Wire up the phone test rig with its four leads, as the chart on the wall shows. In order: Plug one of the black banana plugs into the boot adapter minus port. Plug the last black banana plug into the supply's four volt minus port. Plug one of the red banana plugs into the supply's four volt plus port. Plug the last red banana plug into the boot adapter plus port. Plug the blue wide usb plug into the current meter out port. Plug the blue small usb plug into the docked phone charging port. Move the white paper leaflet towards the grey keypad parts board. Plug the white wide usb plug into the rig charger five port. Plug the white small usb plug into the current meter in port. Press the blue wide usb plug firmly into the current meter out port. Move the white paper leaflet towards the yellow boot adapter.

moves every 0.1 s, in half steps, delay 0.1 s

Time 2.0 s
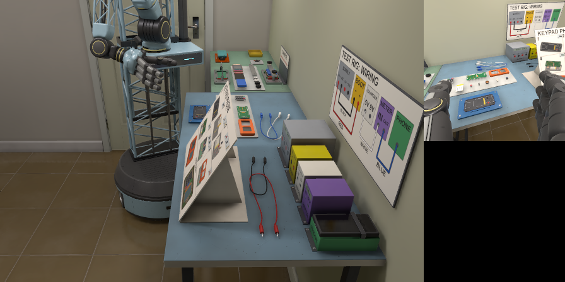C530 R454619603593528477474511404152t500408676i530590678m500590678r470590678e405495668

hold
B500500498
B499500493
B498500486
B496500478
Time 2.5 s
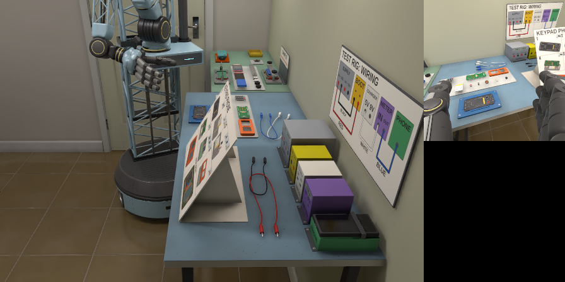C530 R452619603593528476473511404152t500408676i530590678m500590678r470590678e404495668

R498500500 B495500470
B494500463
B494500456
B493500450
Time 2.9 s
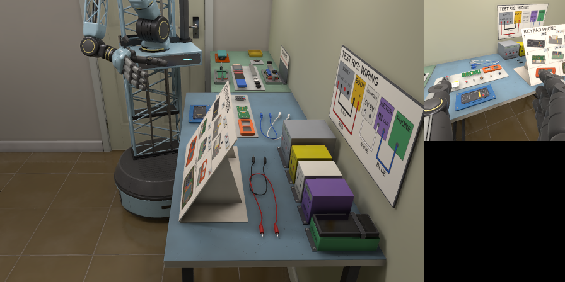C530 R439619603591528468464511407152t500408676i530590678m500590678r470590678e398495671

B491500444
R498500500 B490501438
R498498502 B489501432
B489501428
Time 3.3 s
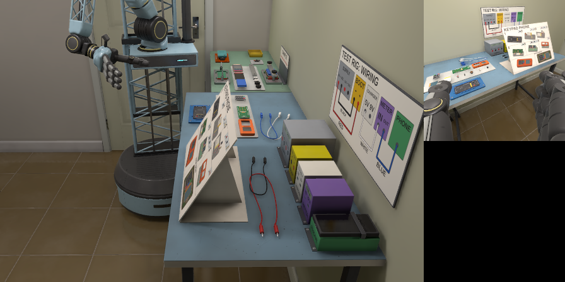C530 R415619606584528454450511414152t500408676i530590678m500590678r470590678e386495679

B489501425
R500500500 B488501422
B487501419
B487501417
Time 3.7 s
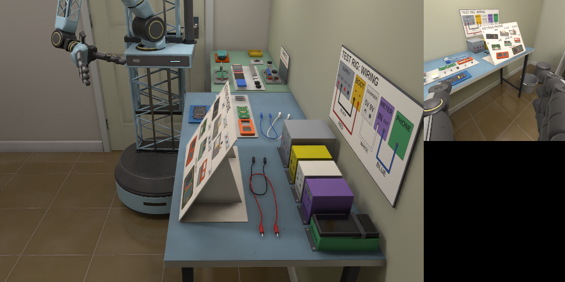C530 R385619615573528437433511427152t500408676i530590678m500590678r470590678e373495692

B487501414
R500500500 B487501414
B487501414
B487501415
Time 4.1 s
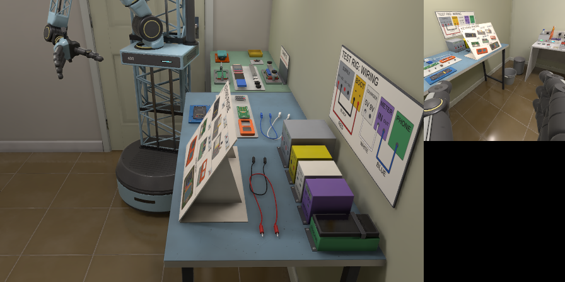C530 R358619630558528424419511442152t500408676i530590678m500590678r470590678e361495711

B487501415
B487501417
B487501420
B488501424
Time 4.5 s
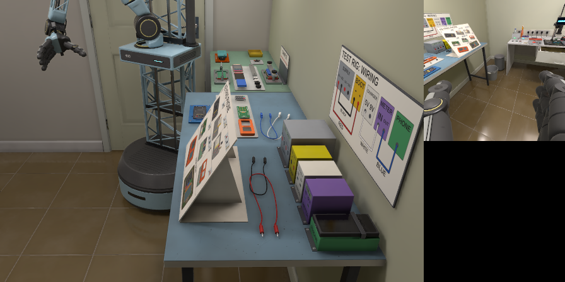C530 R329619657536528411407511466152t500408676i530590678m500590678r470590678e353495731

B489501428
B490501432
B490501437
B491501442
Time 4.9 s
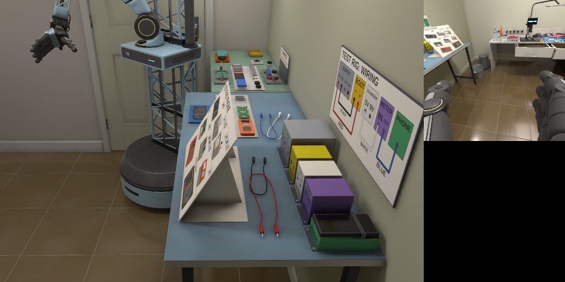C530 R313619682518528406402511485152t500408676i530590678m500590678r470590678e351495750

R502500498 B492501448
B493501455
B494501462
B495501469
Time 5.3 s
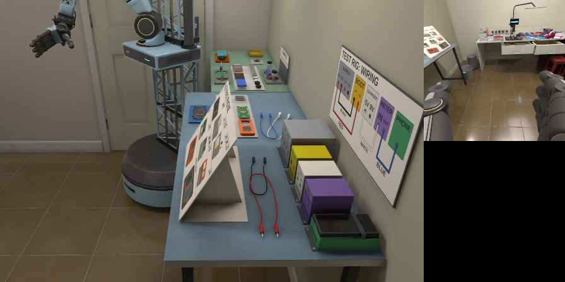C530 R304619701504528404401511499152t500408676i530590678m500590678r470590678e352495764

R500500498 B496501475
B498500483
B499500491
R500500498 B501500498
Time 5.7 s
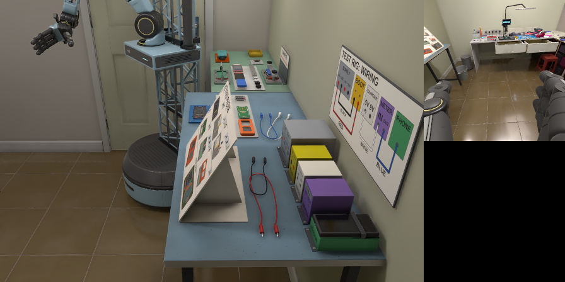C530 R302619709498528404401511505152t500408676i530590678m500590678r470590678e354495771

B504500503
B509501507
B514501512
B519501515
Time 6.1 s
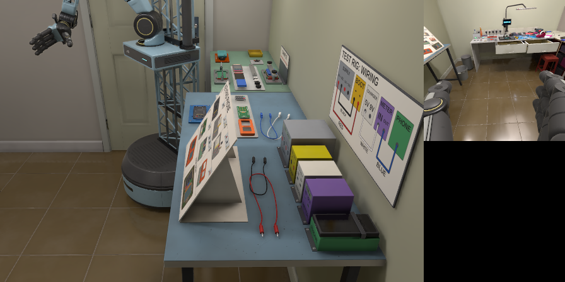C530 R301619707499528404401511504152t500408676i530590678m500590678r470590678e352495769

B524501518
B529501522
R500500498 B534501526
B538501530
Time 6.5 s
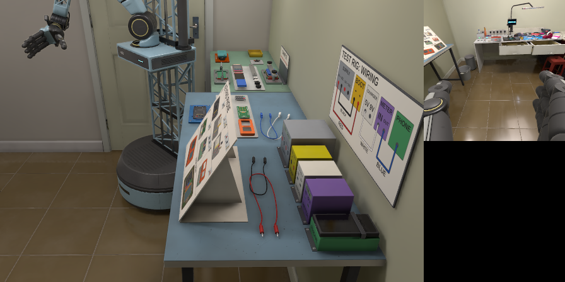C530 R297619694504528404401511499152t500408676i530590678m500590678r470590678e345495759

R500500498 B542501534
B547502539
R500500498 B551502543
B555502546
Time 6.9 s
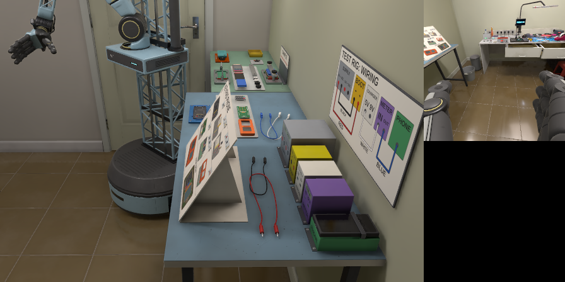C530 R292619671514528405401511489152t500408676i530590678m500590678r470590678e334495741

B558503548
B562503553
B565503555
B568504557
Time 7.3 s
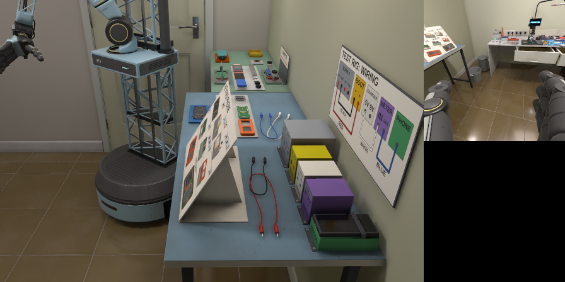C530 R289619634528528408404511474152t500408676i530590678m500590678r470590678e321495713

B570504561
R502500496 B572504562
B575504562
B577505565
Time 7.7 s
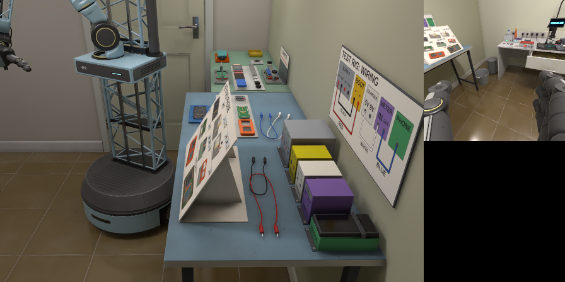C530 R292619598542528414409511460152t500408676i530590678m500590678r470590678e310495677

B578505567
B579505568
B580505567
B581506568
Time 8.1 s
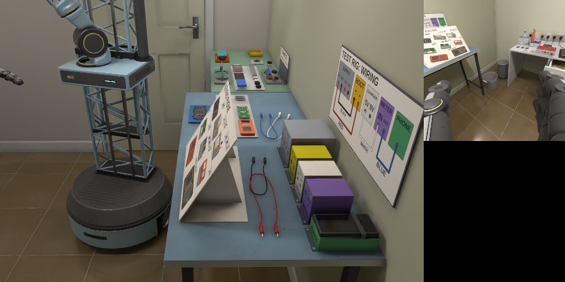C530 R305619549559528424420511441152t500408676i530590678m500590678r470590678e306495635

B581506569
B581506568
B581505566
B580505566
